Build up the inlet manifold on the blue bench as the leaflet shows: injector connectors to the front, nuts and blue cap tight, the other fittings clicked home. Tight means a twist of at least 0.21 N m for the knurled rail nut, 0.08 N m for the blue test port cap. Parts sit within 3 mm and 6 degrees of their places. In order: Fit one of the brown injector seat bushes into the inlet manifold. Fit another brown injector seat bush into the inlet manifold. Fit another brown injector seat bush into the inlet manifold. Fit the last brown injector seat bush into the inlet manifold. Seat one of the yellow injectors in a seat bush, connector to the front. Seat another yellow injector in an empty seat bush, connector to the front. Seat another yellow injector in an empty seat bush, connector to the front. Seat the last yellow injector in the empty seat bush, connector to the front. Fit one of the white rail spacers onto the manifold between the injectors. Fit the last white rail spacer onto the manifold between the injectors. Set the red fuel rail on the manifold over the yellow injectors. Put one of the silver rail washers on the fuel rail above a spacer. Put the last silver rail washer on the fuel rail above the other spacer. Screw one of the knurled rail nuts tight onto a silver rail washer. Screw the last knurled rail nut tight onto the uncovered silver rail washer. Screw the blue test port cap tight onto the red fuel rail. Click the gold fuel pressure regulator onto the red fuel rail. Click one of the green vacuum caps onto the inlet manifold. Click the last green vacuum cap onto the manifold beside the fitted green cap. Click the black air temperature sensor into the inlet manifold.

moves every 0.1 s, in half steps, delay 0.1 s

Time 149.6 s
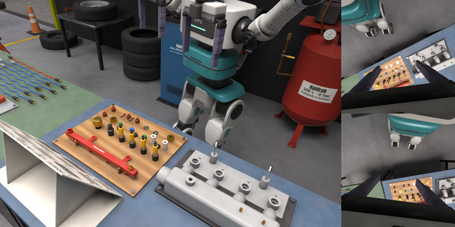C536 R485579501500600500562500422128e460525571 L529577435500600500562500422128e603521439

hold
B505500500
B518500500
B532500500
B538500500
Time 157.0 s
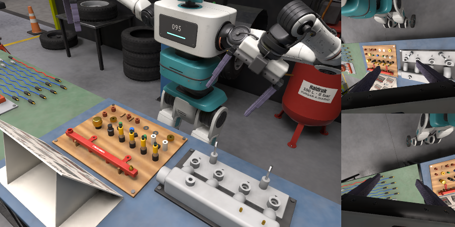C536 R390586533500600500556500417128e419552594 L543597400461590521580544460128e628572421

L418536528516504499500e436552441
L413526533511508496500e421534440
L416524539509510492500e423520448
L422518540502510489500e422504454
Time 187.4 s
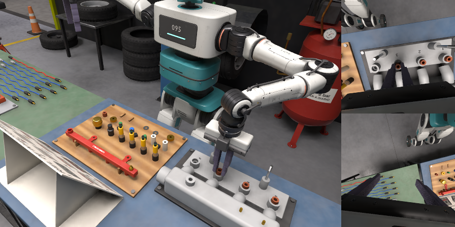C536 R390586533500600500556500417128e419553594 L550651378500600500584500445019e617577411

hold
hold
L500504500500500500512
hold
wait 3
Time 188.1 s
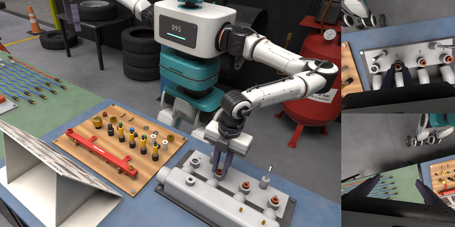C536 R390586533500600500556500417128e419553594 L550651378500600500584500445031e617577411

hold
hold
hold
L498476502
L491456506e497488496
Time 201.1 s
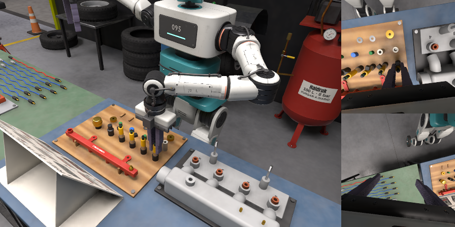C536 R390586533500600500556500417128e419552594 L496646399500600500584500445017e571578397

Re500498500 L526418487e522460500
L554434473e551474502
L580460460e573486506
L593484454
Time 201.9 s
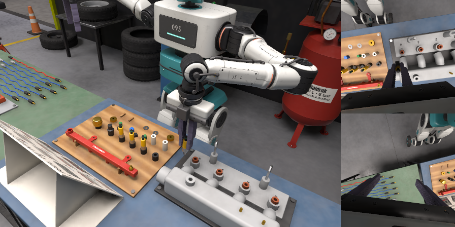C536 R390586533500600500556500417128e419552594 L529631383500600500584500445017e601573402

L598506450
L599504452
L599504452
L598504450
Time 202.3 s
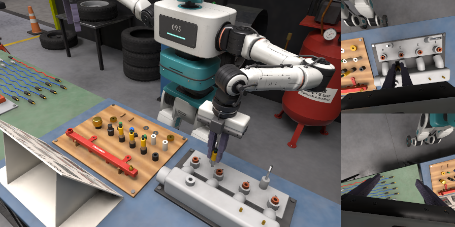C536 R390586533500600500556499417128e419552594 L551632372500600500584500445017e615574410

L596504451
L596504451
L599504452
L597504453
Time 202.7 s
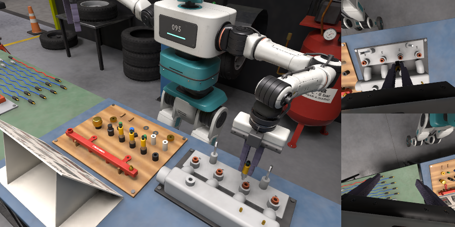C536 R390586533500600500556500417128e419552594 L570633363500600501584500445017e623574416

L587506457
L563516469
L537522483
L517516491
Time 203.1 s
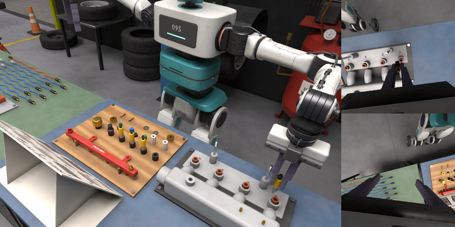C536 R391586533500600500556500417128e419552594 L587636355500600500584500445017e626575418

hold
hold
hold
hold
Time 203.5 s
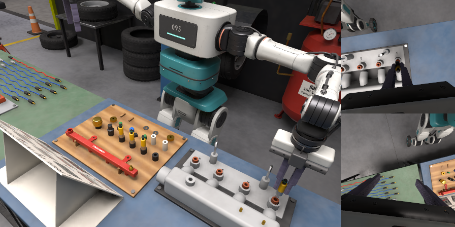C536 R390586533500600500556500417128e419552594 L588637354500600500584500445017e626575418

L500508502
L498518502
L500520500
L500516500
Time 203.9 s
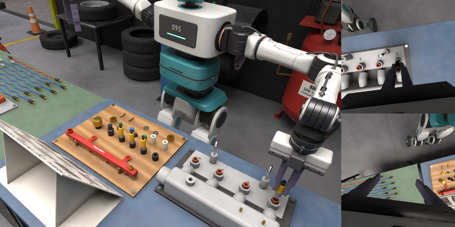C536 R390586533500600500556500417128e419552594 L588640354500600500584500445017e626575419

L500516500
L500516500
L500516500
L500516500
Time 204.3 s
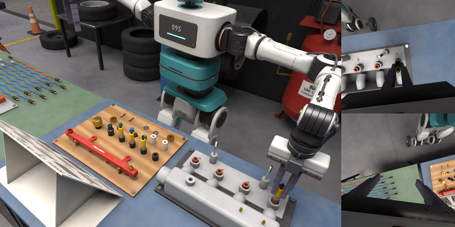C536 R390586533500600500556500417128e419552594 L587643354500600500584500445017e626575419

hold
L500502500
hold
hold
L500502500500500500512
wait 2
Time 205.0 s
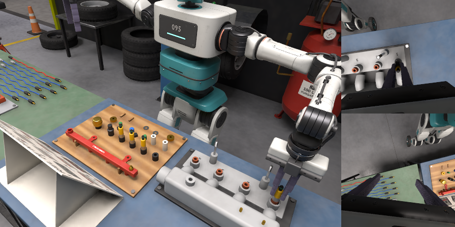C536 R390586533500600500556500417128e419552594 L587644354500600500584500445029e626575419

hold
hold
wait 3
L500478500
L500456500
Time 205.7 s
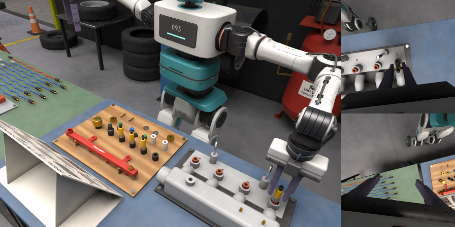C536 R390586533500600500556500417128e419552594 L587643354500600500584500445029e626575419

L498442500500498500500
L491440504502496500500
L459458520502492500500
L428482536500488500505
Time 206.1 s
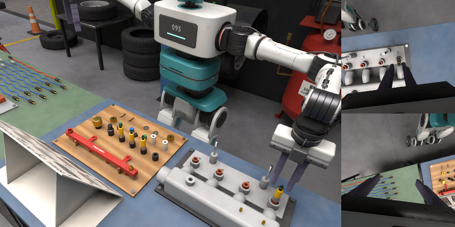C536 R391586533500600500556500417128e419552594 L584631356500600500586500448029e625574418

L413494545500486500500
L409500546500486500500e478494482
Re500496502 L407502546500486500500e473492477
Re498506498 L408502548502484500500e466494474
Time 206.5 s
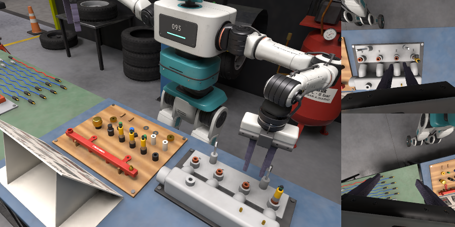C536 R391586533500600500556500417128e419551595 L561631367501600500591499459034e621573414

L408500548502484502500
L409498546500486502500
L409500546500486502500
L408502548502484502500
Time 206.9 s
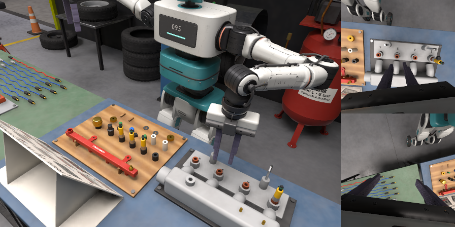C536 R391586533500600500556500417128e419552594 L541631378500600500595499470034e611573407

L408502548502484502500
L407500546500486500500e435494472
L409500546500486500500e428490473
L407498546500486502500e422492476
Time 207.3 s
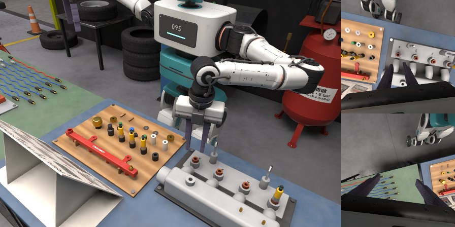C536 R390586533500600500556500417128e419552594 L523631387501600500598499480034e596572401

L407500546500484502500
L409500546500484502500
L409500546500486502500
L409500546500486502500
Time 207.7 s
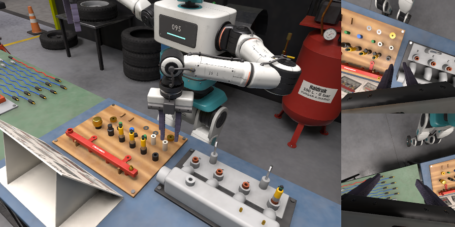C536 R390586533500600500556500417128e419552594 L503631397500600500600500491034e577572397

L411500546500486500500e411494501
L420502540500486500500e418494506
L443512529e446498506
L467522517500496502500e470508504
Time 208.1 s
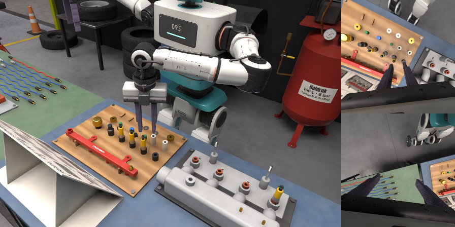C536 R390587533500600500556500417128e419552594 L486632406501600500600499501034e560571398

R502498500 L485514507
hold
L502502500
hold
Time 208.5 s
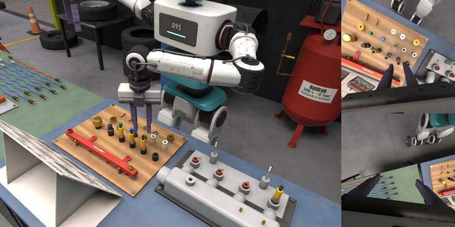C536 R391586533500600500556500417128e419552595 L484634406500600501600500502034e558572398

hold
L500500500
L500508500
L500522500
